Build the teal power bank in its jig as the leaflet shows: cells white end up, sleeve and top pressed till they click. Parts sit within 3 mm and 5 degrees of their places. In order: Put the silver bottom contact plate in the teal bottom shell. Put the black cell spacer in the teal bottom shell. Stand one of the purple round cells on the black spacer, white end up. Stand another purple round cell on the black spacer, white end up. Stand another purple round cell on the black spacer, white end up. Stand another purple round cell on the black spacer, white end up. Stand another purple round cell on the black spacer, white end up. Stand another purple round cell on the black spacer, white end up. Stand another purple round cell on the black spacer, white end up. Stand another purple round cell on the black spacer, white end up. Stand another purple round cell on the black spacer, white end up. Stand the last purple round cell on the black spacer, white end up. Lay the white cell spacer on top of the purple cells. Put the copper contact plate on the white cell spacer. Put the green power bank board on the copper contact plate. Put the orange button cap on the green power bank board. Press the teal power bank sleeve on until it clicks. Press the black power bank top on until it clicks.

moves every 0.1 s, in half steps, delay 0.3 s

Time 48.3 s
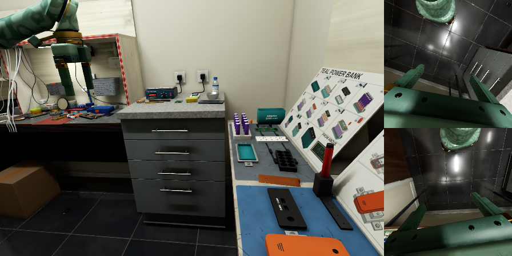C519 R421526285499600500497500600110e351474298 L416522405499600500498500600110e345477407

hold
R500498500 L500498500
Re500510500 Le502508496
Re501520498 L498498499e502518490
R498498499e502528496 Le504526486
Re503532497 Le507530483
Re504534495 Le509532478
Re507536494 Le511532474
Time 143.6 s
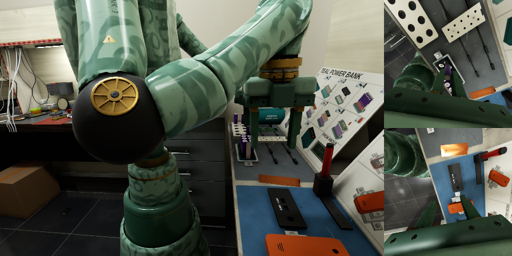C519 R537545342500600500599500486057e482515303 L549564422499600500561500420017e525512492

hold
hold
hold
hold
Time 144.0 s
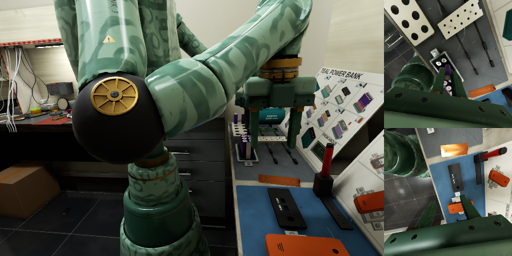C519 R537545342500600500599500486057e482515303 L550566421500600499560499420017e525513489

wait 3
L498502499502500501500
L496504498504500502500
L494506498504500502500
L496508498
L498508499
L498508499
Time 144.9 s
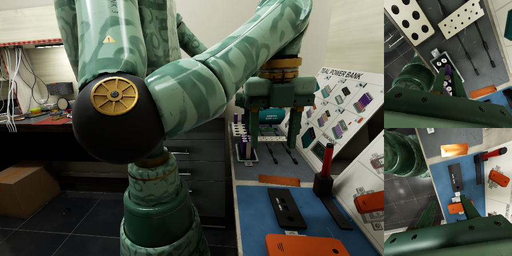C519 R537545342500600500599500486057e482515303 L549566421499600501560501420017e525513489

L498510499
L500510500
L500508500
L498508499
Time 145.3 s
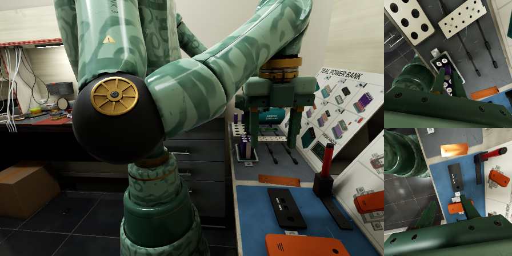C519 R537545342500600500599500486057e482515303 L549568420499600501560502420017e525514488

L497506501
L499502502
hold
hold
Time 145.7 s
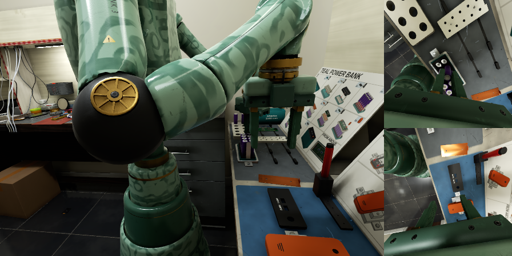C519 R537545342500600500599500486057e482515303 L549570420499600501560502420017e524514487

L500500500500500500510
L500500500500500500508
hold
hold
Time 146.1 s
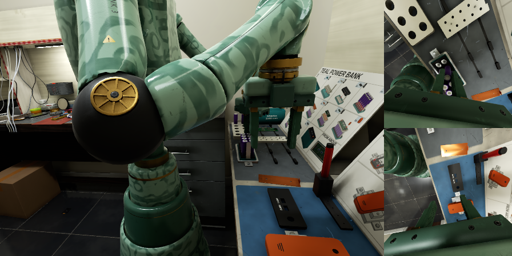C519 R537545342500600500599500486057e482515303 L549571420499600501560502420017e524515488

L499490502
L500470504500498500500
L503466523500492500500
L506478552500482500500e494492545
L510490578500474500500e483494567
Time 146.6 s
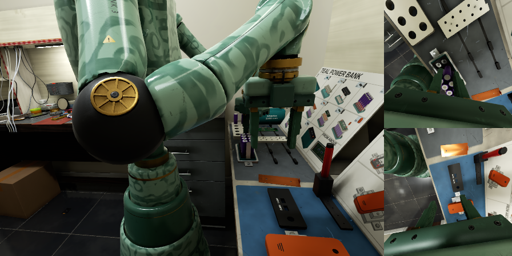C519 R537545342500600500599500486057e482515303 L549570420499600501560502420025e524514488

L513498597500468500500e476490577
L516500607500464500500e469486585
L514500606500464500500
L514500606500462500500
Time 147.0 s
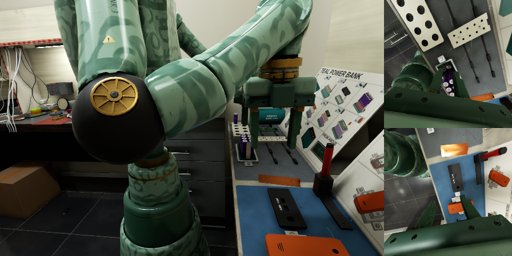C519 R537545342500600500599500486057e482515303 L550565431499600501569501428025e523512497

L516498607500462500500
L516500607500464500500
L516500607501464498500
L513500597501466498500
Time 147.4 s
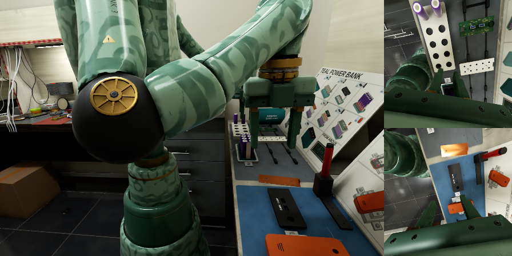C519 R537545342500600500599500486057e482515303 L554565454499600500587501450025e516508515

L511502583500472500500
L507506560500480500500
L504514532500488500500
L503516514
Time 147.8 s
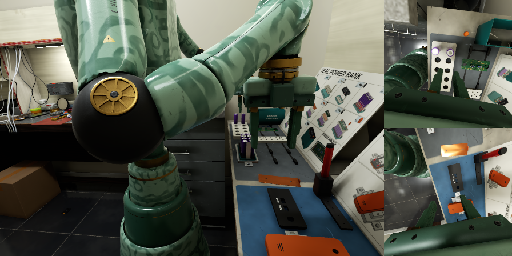C519 R537545342500600500599500486057e482515303 L557565477500600500597500476025e508502529

L500510504
L500506500
hold
hold
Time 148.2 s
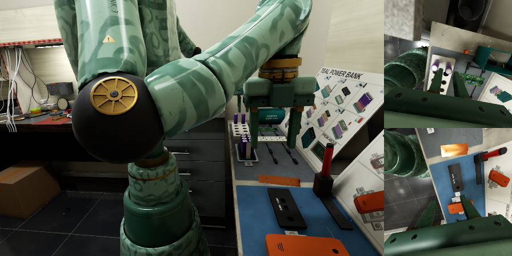C519 R537545342500600500599500486057e482515303 L559568486500600500599500486025e505500532

hold
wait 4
L500508500
L501516503
L501514503
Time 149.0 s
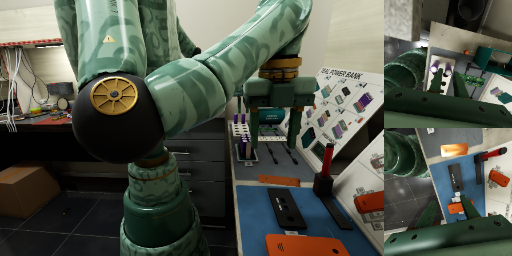C519 R537545342500600500599500486057e482515303 L559569486500600500599500486025e505500532

L500508500
hold
hold
L500500500501500498486
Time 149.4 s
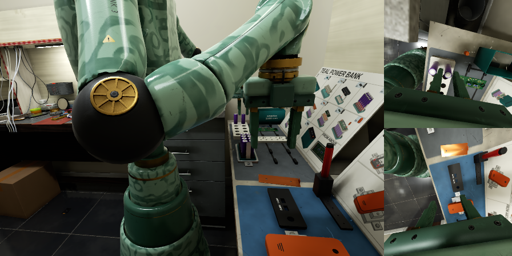C519 R537545342500600500599500486057e482515303 L559571486500600500599500486025e504501532

hold
L500500500500500500500
hold
L500496500
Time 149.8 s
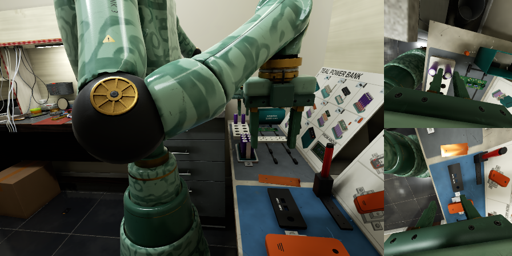C519 R537545342500600500599500486057e482515303 L559572486500600500599500486025e504502531

L500480500
L497466497500500500490
L490464472
L484470445e516510483
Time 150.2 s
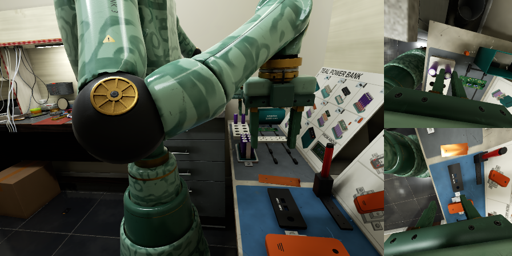C519 R537545342500600500599500486057e482515303 L559571486500600500599500486017e504502531

L481484422
L478496408
L475498400
L473500400499500502500
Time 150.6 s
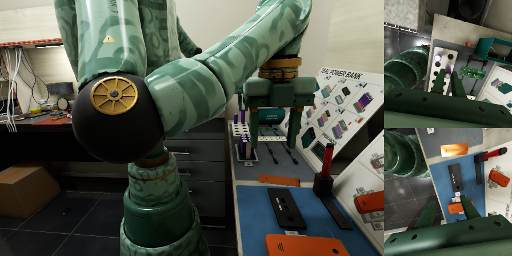C519 R537545342500600500599500486057e482515303 L557564478500600500599500486017e506501531

L472500397
L473500400
L474498402
L474500407e522524427
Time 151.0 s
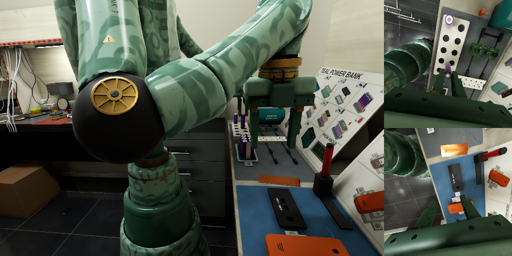C519 R537545342500600500599500486057e482515303 L551564456499600500599501486017e513507520

L478500419
L481500431
L486502455
L491506475
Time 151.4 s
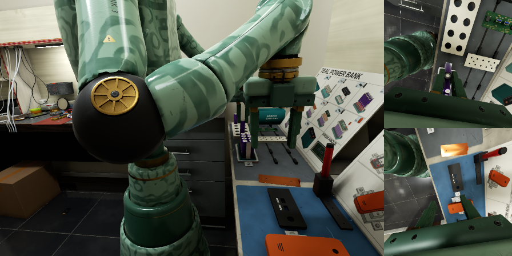C519 R537545342500600500599500486057e482515303 L545564435499600500599501486017e520512505

L496506490
L499506497
hold
hold
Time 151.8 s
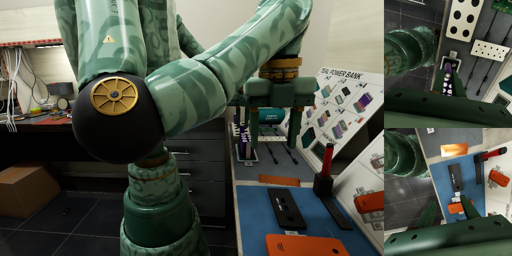C519 R537545342500600500599500486057e482515303 L543565426499600500599501486017e522514496

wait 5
L500502500
L501504498
L499506497501500498500
L499508497
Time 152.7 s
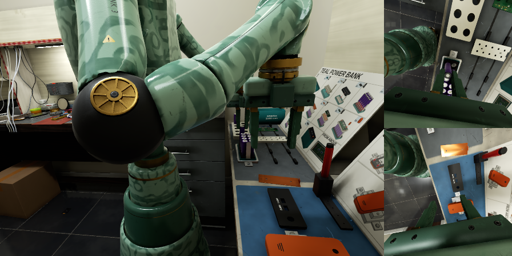C519 R537545342500600500599500486057e482515303 L543566426499600500599501486017e521515495

L498510499
L500508500
L499508502
L499510502
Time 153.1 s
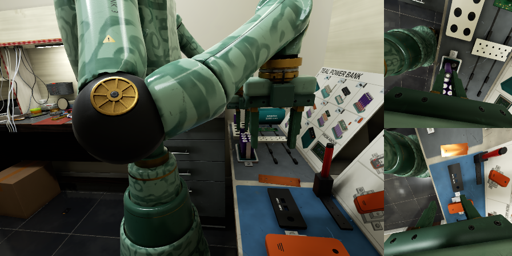C519 R537545342500600500599500486057e482515303 L543567426500600500599500486017e521515494

L500510500
L500508500
L498506499
hold
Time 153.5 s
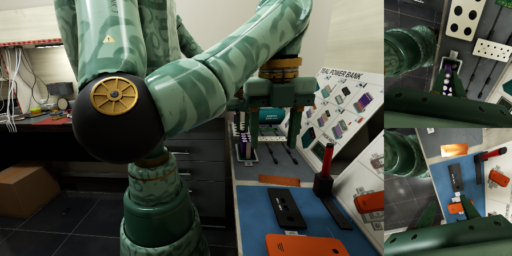C519 R537545342500600500599500486057e482515303 L543569426500600500599500486017e520516494

hold
L499500502500500500510
L499500502500500500508
hold
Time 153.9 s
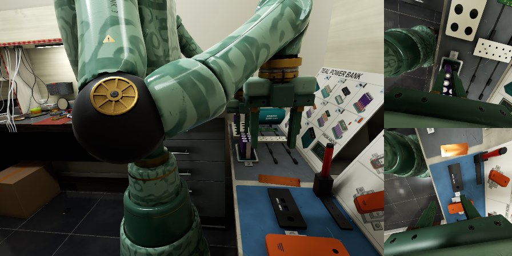C519 R537545342500600500599500486057e482515303 L543571425500600500599500486017e519516494

hold
L500496500
L500482504500502500500
L502470516500506500500
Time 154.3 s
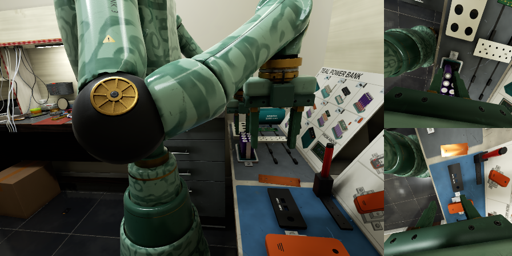C519 R537545342500600500599500486057e482515303 L543571426500600500599500486025e519516494

L505474545500516500500
L508482575500526500500e485484565
L511490592500532500500e474484576
L512496596501536503500
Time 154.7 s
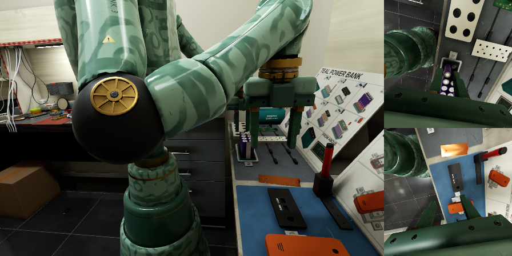C519 R537545342500600500599500486057e482515303 L543567427500600500599500484025e520515496

L512500596501536503500
L512500596500534500503
L511500598500534500500
L511500598500536500500
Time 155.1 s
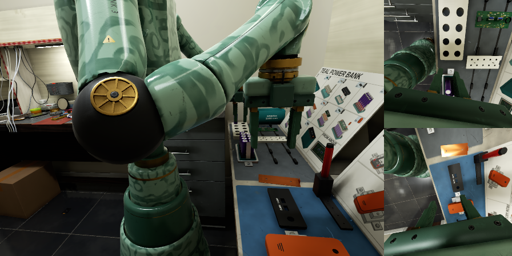C519 R537545342500600500599500486057e482515303 L546565446500600500592500461025e516511512

L512500596500536500500
L511500592500534500500
L509504582503530499500
L509508567503524499500
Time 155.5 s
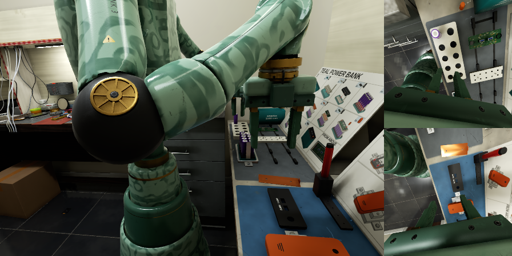C519 R537545342500600500599500486057e482515303 L548565467500600500579500438028e508503527

L506510542500514500500
L503512519500506500500
L501510507
L499506502500502500500
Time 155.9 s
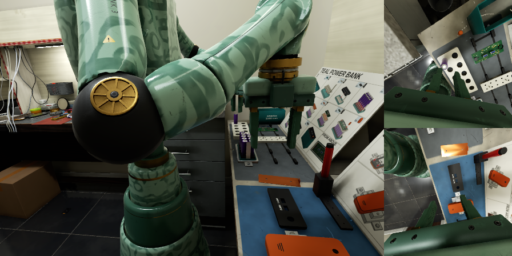C519 R537545342500600500599500486057e482515303 L551566485500600500562500422028e501497536

hold
hold
L498500499
hold
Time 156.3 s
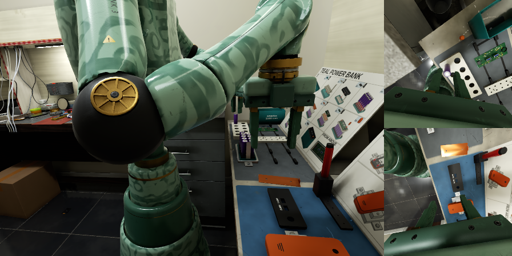C519 R537545342500600500599500486057e482515303 L551568488500600500560500420028e500497537

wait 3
L499510502
L501518503
L499516502
L500508500
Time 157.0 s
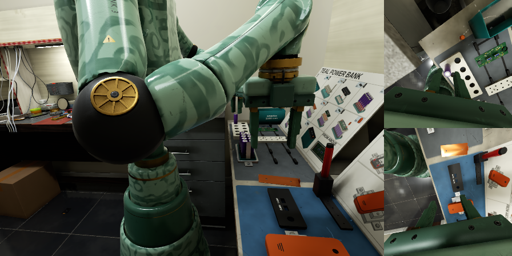C519 R537545342500600500599500486057e482515303 L551569488500600500560500420028e500497537

hold
hold
L500498500500500500483
hold
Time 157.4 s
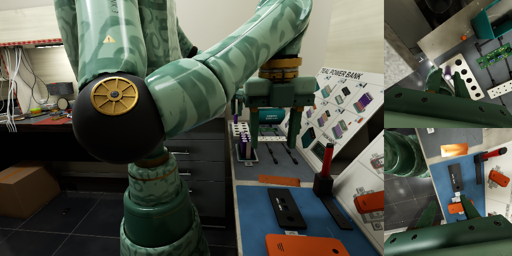C519 R537545342500600500599500486057e482515303 L551572488500600500560500420028e500498536

hold
hold
L498496499
L498482499500500500490
L500466496
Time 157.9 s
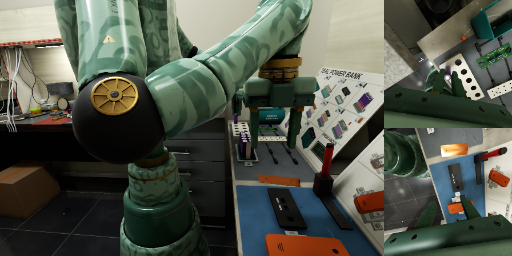C519 R537545342500600500599500486057e482515303 L551572488500600500560500420017e500498536

L499464471
L498472443
L499484419
L499494404e540538445
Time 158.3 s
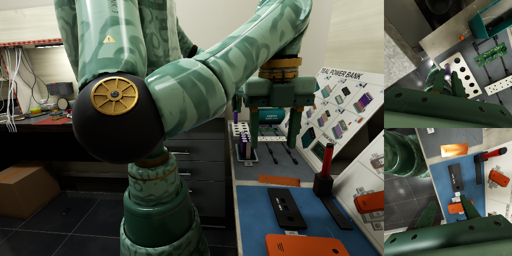C519 R537545342500600500599500486057e482515303 L551567487500600500560500420017e500496537

L497498399e542542437
L498498397
L498500397
L499500395
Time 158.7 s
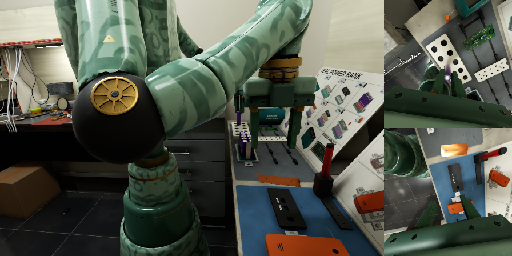C519 R537545342500600500599500486057e482515303 L551564468500600500560500420017e508501529

L499500395
L498498402498500499500
L499498415
L497500429
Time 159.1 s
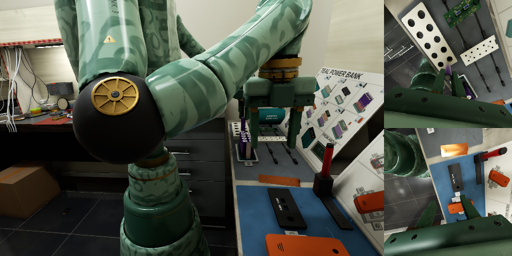C519 R537545342500600500599500486057e483515303 L550564445500600500560500420017e518508513

L498502454e505510457
L499504476
L499506491
L499506497
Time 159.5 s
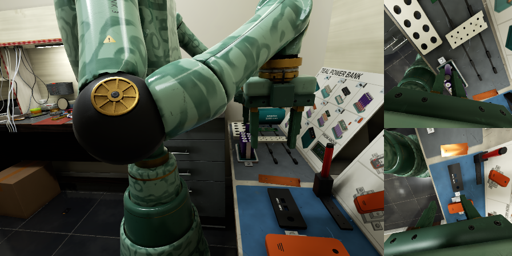C519 R537545342500600500599500486057e483515303 L550564428500600500560500420017e525511497

L500504500
hold
hold
hold
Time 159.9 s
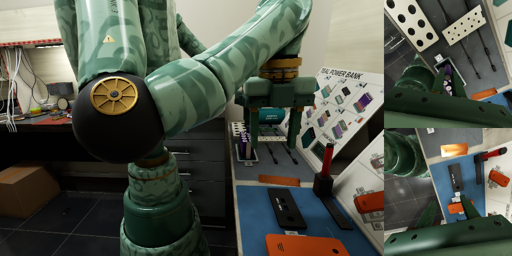C519 R537545342500600500599500486057e482515303 L550566426500600499560500420017e524512494

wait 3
L498500499
L494504498502498501500
L494506498504500502500
L496508498
L498508499
L498508499
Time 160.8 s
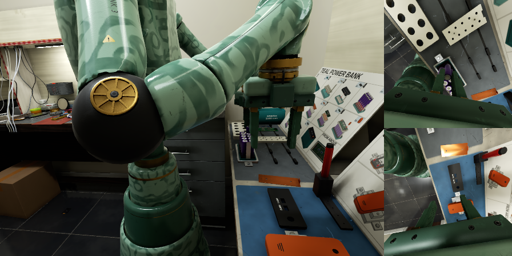C519 R537545342500600500599500486057e482515303 L550566426500600500560500420017e524513493

L500508500
L500510500
L500510500
L500508500
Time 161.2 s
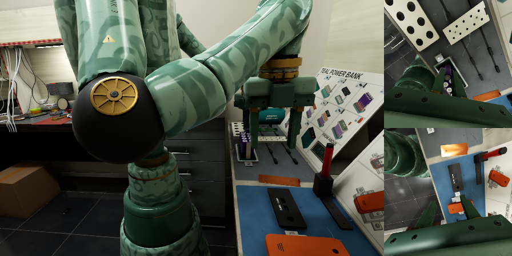C519 R537545342500600500599500486057e482515303 L549568425499600501560501420017e524513493

L500506500
hold
hold
L497500501500498500510
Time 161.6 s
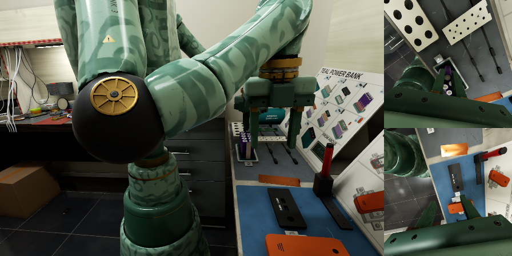C519 R537545342500600500599500486057e482515303 L549570425499600501560501420017e523514492

L497500501499498502508
hold
hold
L500496500
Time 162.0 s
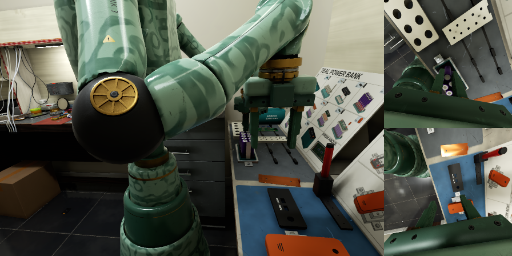C519 R537545342500600500599500486057e482515303 L549571425499600501560501420026e523514492

L502478501501498498500
L504462502501492498500
L511466505500472500500
L518482510499452502503
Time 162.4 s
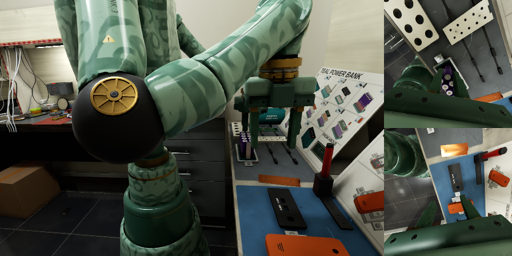C519 R537545342500600500599500486057e482515303 L549570426499600501561502420025e523514492

L523496512500442500500
L523506512500440500505
L522512514500438500500e493508501
L522512514500438500506
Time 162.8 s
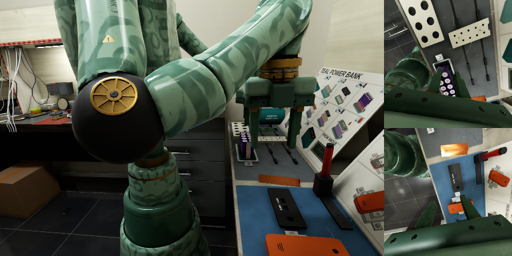C519 R537545342500600500599500486057e482515303 L552564427499600501579501439028e525511494

L523512512501440498500
L523512512499440497505
L521514511498440499500
L522512514500440500505
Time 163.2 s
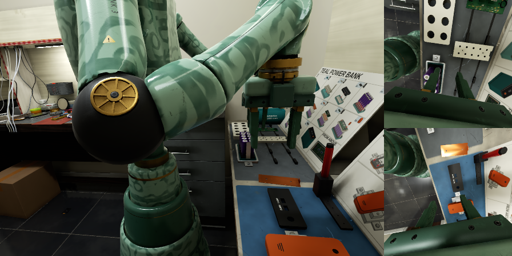C519 R537545342500600500599500486057e482515303 L558567430498600500598502482039e525512494

L523512512501440498500
L523512512501440498506
L523512512500438500500
L523512512498438499505
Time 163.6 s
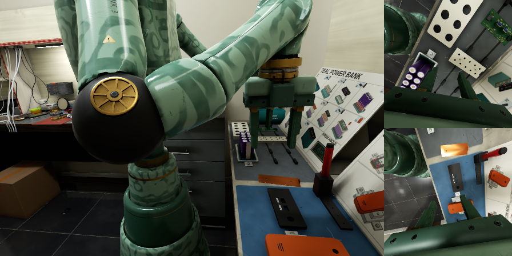C519 R537545342500600500599500486057e482515303 L563570432499600500596501528049e524512494

L523512512501438498500
L524512515501440498500
L522512514501440498500
L522512514500440500500
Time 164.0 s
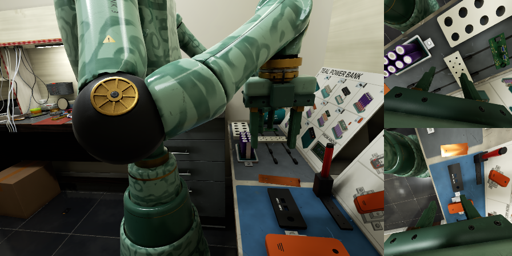C519 R537545342500600500599500486057e482515303 L568573435499600499572501569060e524513493

L520510510500446500500
L518510510501454498503
L512510507501470498500
L506510502498484499500
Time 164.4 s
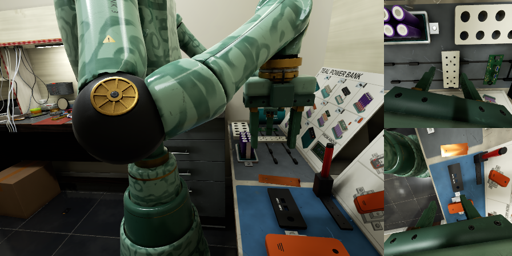C519 R537545342500600500599500486057e482515303 L573576438499600500534500594060e524513491

L502508501498492499500
L500506500
hold
hold
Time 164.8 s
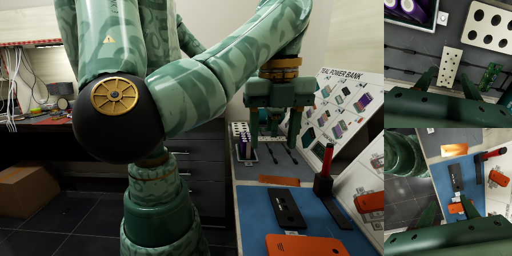C519 R537545342500600500599500486057e482515303 L576578439500600500514500599063e524514489

hold
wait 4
L500514500
L502526501
L500526500500502500500
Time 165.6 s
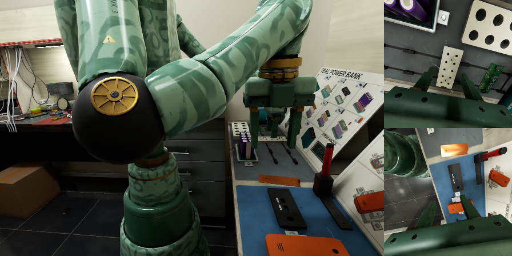C519 R537545342500600500599500486057e482515303 L576579439500600500513500599063e524514489

L500518500
L499512502
L500506500500500500474
L500502500
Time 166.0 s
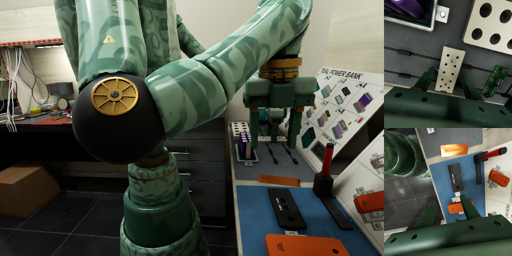C519 R537545342500600500599500486057e482515303 L576584439500600500514500599063e523515487

hold
hold
L500496500
L500480500
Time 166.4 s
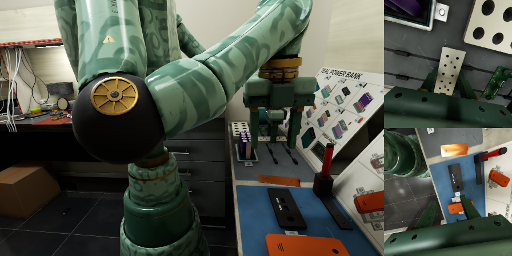C519 R537545342500600500599500486057e482515303 L576585439499600500514500599046e523515487

L498458499
L493434497500508500500
L486420492500518500500
L475426481502534501500
L466446473501548503500
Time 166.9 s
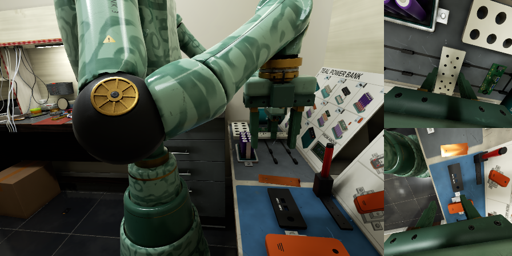C519 R537545342500600500599500486057e482515303 L576579439500600500515500599046e524514488

L461470468501556503500
L459490468500558500500
L458498467500558500500e491512490
L459500470499556502500
